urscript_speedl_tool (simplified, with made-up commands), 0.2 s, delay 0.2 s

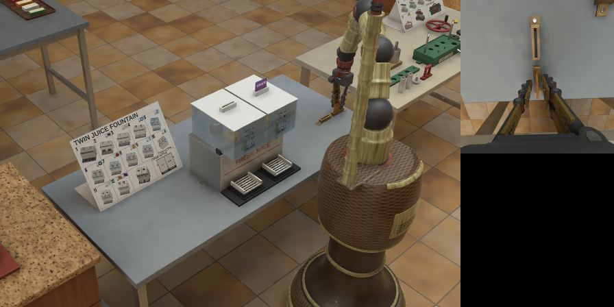R 534 1561 2445, -1 100 1, -67 -1 74, 24. Base. Camera 1616, 1 61 79, 100 -1 0

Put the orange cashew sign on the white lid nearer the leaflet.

speedl(in_tool([0.000, 0.000, 0.000, 0.00, 0.00, 0.00]), a=5)
rq_move(255)
set_base([0.000, 0.000, 0.00])
